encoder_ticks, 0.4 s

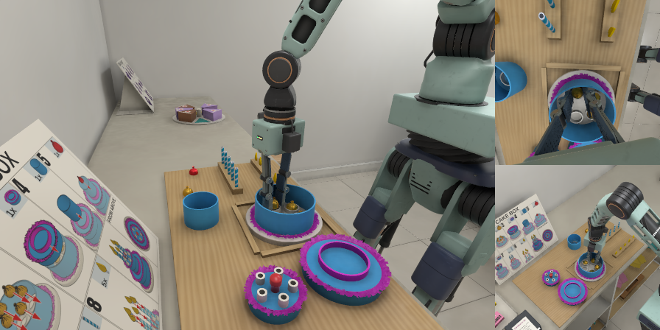R joints -19 46 -24 114 38 28 39, 471 -9 53, 0 0 -100, -95 -30 0, 24. Torso joints 427. Base. Camera 708 508 383, -29 -87 -40, -95 31 2
1836,2572,1777,3341,2482,2367,2496,24,427,0,0,2048

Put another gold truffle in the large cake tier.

1837,2574,1780,3342,2485,2363,2494,28,427,0,0,2048
